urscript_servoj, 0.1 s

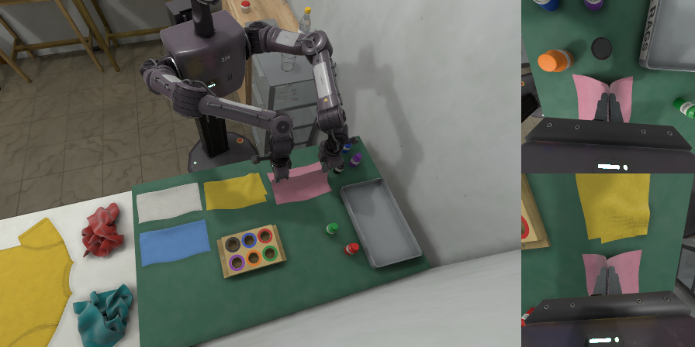R joints 114 -2 -121 63 -71 28 -96, 593 -4 81, 11 -4 -99, -94 32 -12, 2. L joints 112 17 -127 58 -68 31 23, 657 192 80, 11 -4 -99, 94 -33 11, 2. Torso joints 675. Base. Camera 925 -330 996, -38 27 -89, 54 84 3
servoj([1.9881, -0.0378, -2.1091, 1.1078, -1.2413, 0.4955, -1.6722]) # right
rq_move(250) # right
servoj([1.9618, 0.3026, -2.2187, 1.0169, -1.1903, 0.5445, 0.4011]) # left
rq_move(249) # left
set_torso([0.675])
set_base([0.000, 0.000, 0.0000])

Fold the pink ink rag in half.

servoj([2.0260, -0.0348, -2.1056, 1.1154, -1.2565, 0.4904, -1.6767]) # right
rq_move(253) # right
servoj([1.9907, 0.3143, -2.1997, 1.0272, -1.1928, 0.5357, 0.4030]) # left
set_base([0.000, 0.000, 0.0004])
